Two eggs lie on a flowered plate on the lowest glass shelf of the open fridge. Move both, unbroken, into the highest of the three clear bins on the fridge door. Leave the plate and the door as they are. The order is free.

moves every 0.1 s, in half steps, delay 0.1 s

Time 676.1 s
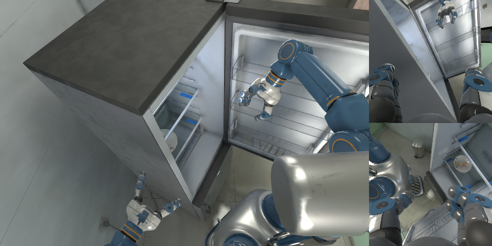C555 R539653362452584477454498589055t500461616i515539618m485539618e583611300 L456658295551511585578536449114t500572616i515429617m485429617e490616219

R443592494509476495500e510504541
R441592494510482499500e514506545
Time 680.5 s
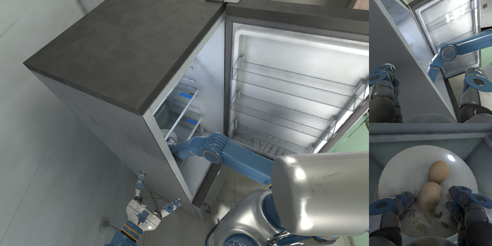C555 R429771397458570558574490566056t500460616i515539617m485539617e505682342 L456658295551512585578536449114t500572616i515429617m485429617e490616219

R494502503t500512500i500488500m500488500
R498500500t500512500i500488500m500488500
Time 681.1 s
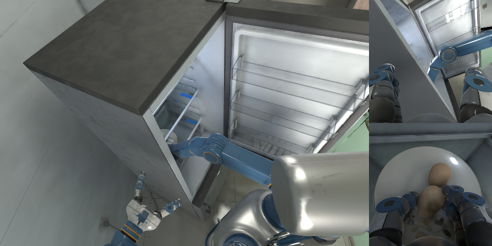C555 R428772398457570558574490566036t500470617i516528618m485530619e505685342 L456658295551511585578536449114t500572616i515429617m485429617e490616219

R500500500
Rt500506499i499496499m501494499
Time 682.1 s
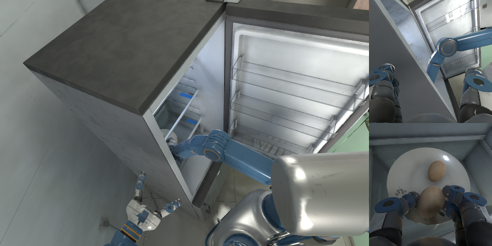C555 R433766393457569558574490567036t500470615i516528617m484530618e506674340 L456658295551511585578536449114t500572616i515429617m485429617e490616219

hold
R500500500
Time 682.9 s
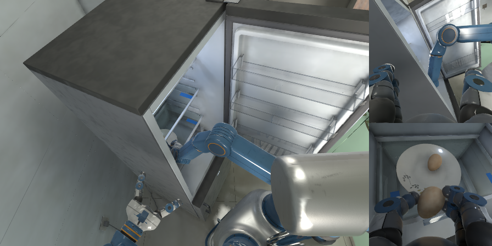C555 R443759383456570556572490569036t500470615i515528617m484530617e510661339 L456658295551511585578536449114t500572616i515429617m485429617e490616219

R583448457487474494500
R584448464487468494500
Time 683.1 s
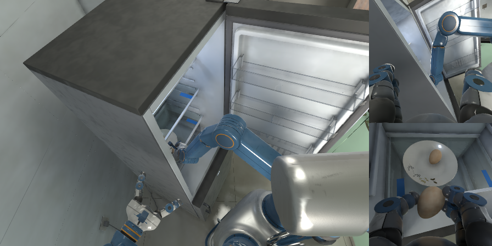C555 R451753377453573550566492575036t500470615i515528617m484530617e517651341 L456658295551511585578536449114t500572616i515429617m485429617e490616219

R581446469487464494500
R577446473489464493500
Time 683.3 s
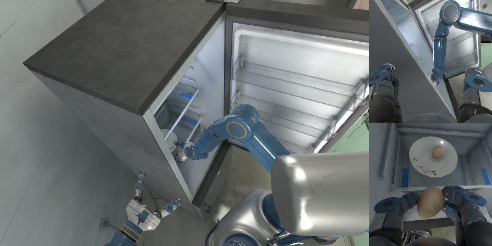C555 R460747374449576540556494583036t500470615i515528617m484530617e528643344 L456658295551511585578536449114t500572616i515429617m485429617e490616219

R576444478491464493500
R574442482493462493500
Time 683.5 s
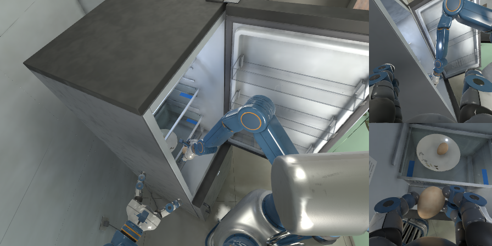C555 R469741371446579530544496590036t500470615i515528617m484530617e539636347 L456658295551511585578536449114t500572616i515429617m485429617e490616219

R575440486495462495500
R575438488497462494500
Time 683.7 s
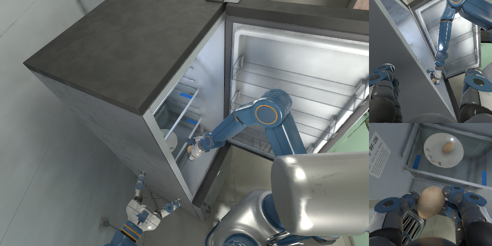C555 R477735369444580521531497595036t500470615i515528617m484530617e550631347 L456658295551511585578536449114t500572616i515429617m485429617e490616219

R575436490499462494500
R573432490503462494500
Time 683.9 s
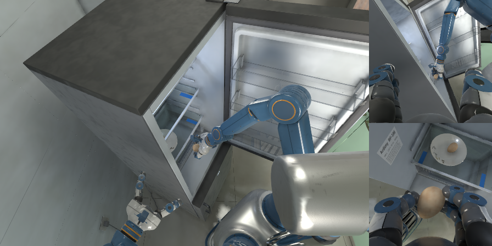C555 R485728367443581512517497598036t500470615i515528617m484530617e561626345 L456658295551511585578536449114t500572616i515429617m485429617e490616219

R574428492505462493500
R574424494507464493500
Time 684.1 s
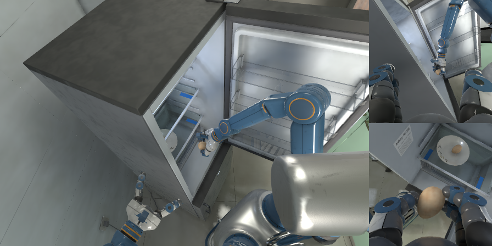C555 R493721366444583506503495600036t500470615i515528617m484530617e571623342 L456658295551511585578536449114t500572616i515429617m485429617e490616219

R574422494511464492500m503495498
R574420494515466492500
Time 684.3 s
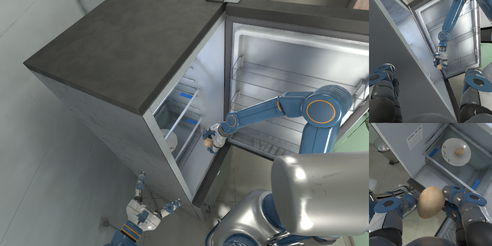C555 R501712366445584501490492599036t500470615i515528617m484530617e580619336 L456658295551511585578536449114t500572616i515429617m485429617e490616219

R574418496517468490500
R572416498517470490500
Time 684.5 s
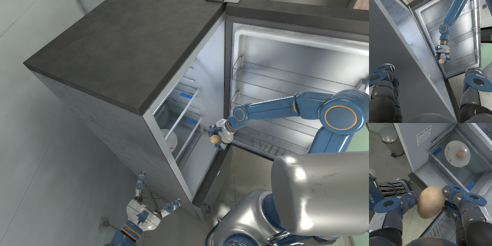C555 R509704365448585500477486596036t500470615i515528617m485530617e588617328 L456658295551511585578536449114t500572616i515429617m485429617e490616219

R570414499519472489500
R570414499523474489500
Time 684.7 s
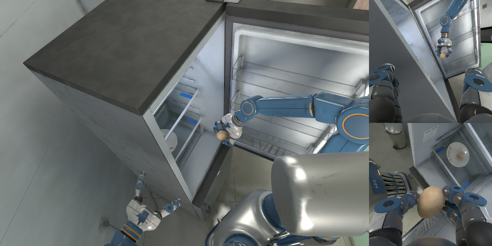C555 R516694365451587500466481592036t500470615i515528617m485530617e595616320 L456658295551511585578536449114t500572616i515429617m485429617e490616219

R570414497525476489500
R570414497525478489500
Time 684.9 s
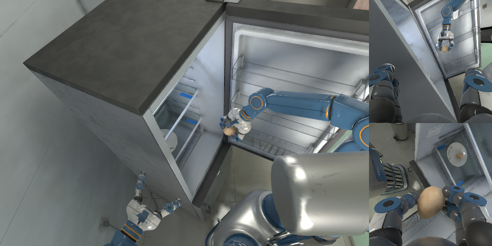C555 R524685364454589504457474586036t500470615i515528617m485530617e601616313 L456658295551511585578536449114t500572616i515429617m485429617e490616219

R568412499524480487500
R568412499526482484500
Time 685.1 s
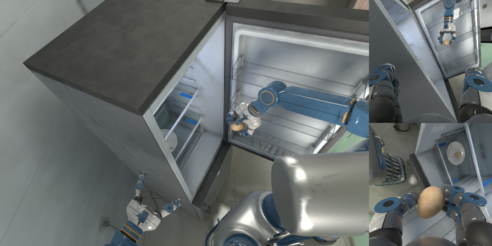C555 R532676364457590509449468580036t500470615i515528617m485530617e607617305 L456658295551511585578536449114t500572616i515429617m485429617e490616219

R568412497526482484500
R568412497526484482500
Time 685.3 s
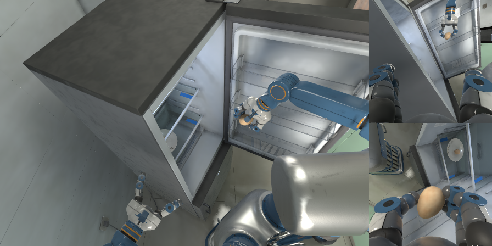C555 R539667363462591515442463573036t500470615i515528617m485530617e611619299 L456658295551511585578536449114t500572616i515429617m485429617e490616219

R568412499526486480500
R569414501525486476500
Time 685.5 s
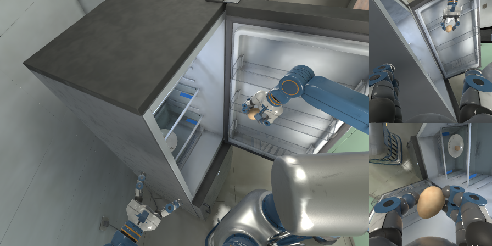C555 R546657363467592522436461566036t500470615i515528617m485530617e614620295 L456658295551511585578536449114t500572616i515429617m485429617e490616219

R571416501525486474500
R573416500525488472500
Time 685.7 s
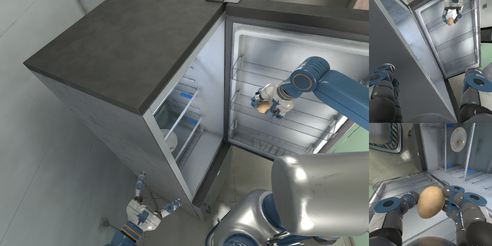C555 R554648363473592529429461559036t500470615i515528617m485530617e616622292 L456658295551511585578536449114t500572616i515429617m485429617e490616219

R575418502522490471500
R577422506520494469500
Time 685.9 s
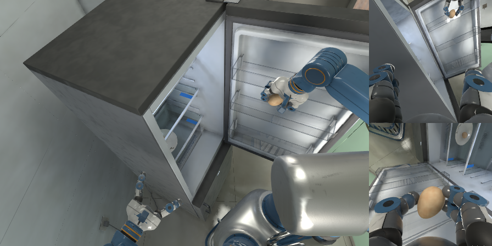C555 R562639363481591537423463552036t500470615i515528617m485530617e617622290 L456658295551511585578536449114t500572616i515429617m485429617e490616219

R580428511518496467500
R585438517513496464500
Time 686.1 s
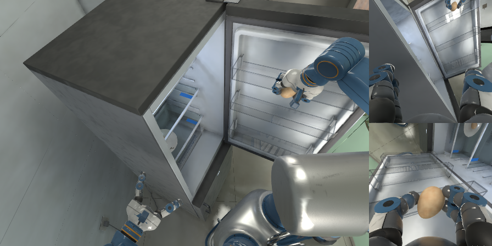C555 R570631364491590543418469548036t500470615i515528617m485530617e617622289 L456658295551511585578536449114t500572616i515429617m485429617e490616219

R588448523509500462500
R591470530503504463500
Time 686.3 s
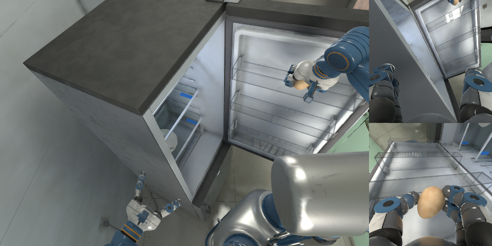C555 R580625366502588547414478545036t500470615i515528617m485530617e616622289 L456658295551511585578536449114t500572616i515429617m485429617e490616219

R590492538497506466500
R576514538491506475500
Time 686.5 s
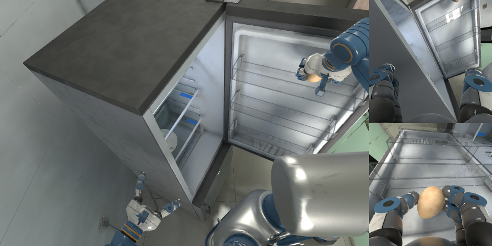C555 R589623369514587547412489547036t500470615i515528617m485530617e615621290 L456658295551511585578536449114t500572616i515429617m485429617e490616219

R555528533488504487500
R529522520491502495500
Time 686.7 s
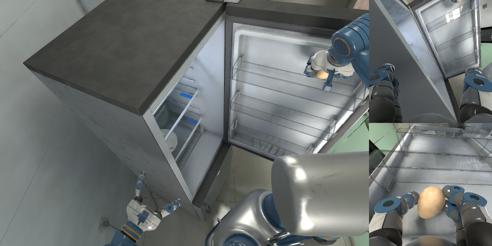C555 R597625373522588543413498549036t500470615i515528617m485530617e614620292 L456658295551511585578536449114t500572616i515429617m485429617e490616219

hold
hold
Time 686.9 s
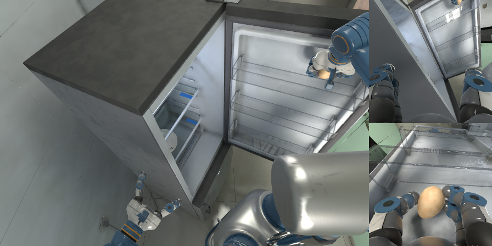C555 R599627375523589540413500549036t500470615i515528617m485530617e614620293 L456658295551512585578536449114t500572616i515429617m485429617e490616219

hold
R503524506492502503500
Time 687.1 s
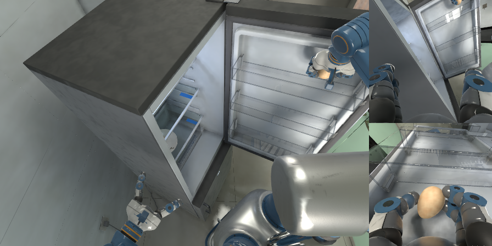C555 R599627375523588541413500549036t500470615i515528617m485530617e613620293 L456658295551511585578536449114t500572616i515429617m485429617e490616219

R506550511485504508500
R506556511483502510500
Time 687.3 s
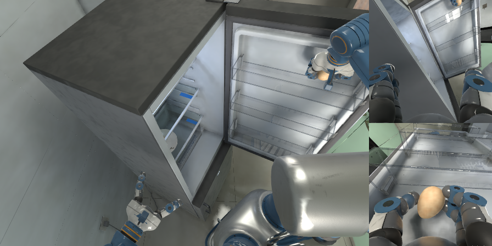C555 R599631376522590537414500550036t500470615i515528617m485530617e613620294 L456658295551511585578536449114t500572616i515429617m485429617e490616219

R505550509485500510500
R505542505487500508500
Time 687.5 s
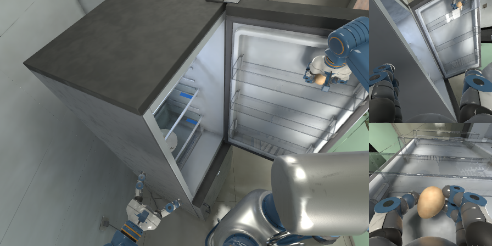C555 R600637377518593531414500551036t500470615i515528617m485530617e614620295 L456658295551512585578536449114t500572616i515429617m485429617e490616219

R503534504489500506500
R503526504491500505500
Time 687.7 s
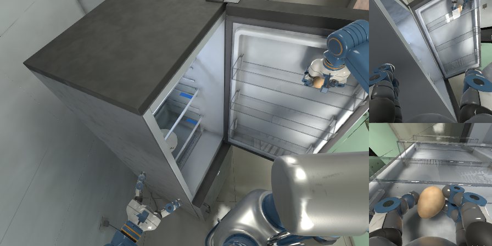C555 R600641378516595527414500551036t500470615i515528617m485530617e614620295 L456658295551511585578536449114t500572616i515429617m485429617e490616219

R503520504493500505500
R502510502
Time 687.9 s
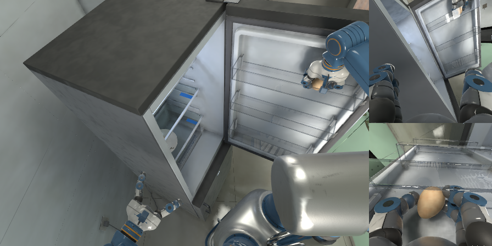C555 R601644378514596523414500551036t500470615i515528617m485530617e614620296 L456658295551511585578536449114t500572616i515429617m485429617e490616219

R500502500
hold
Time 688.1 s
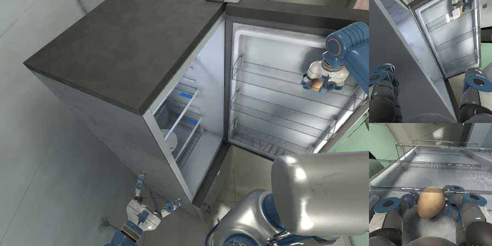C555 R601645378513597522414500551036t500470615i515528617m485530617e613620297 L456658295551511585578536449114t500572616i515429617m485429617e490616219

hold
R502500500t500503499i499498499m501497499
R504502497t500499500i500499500m500499500
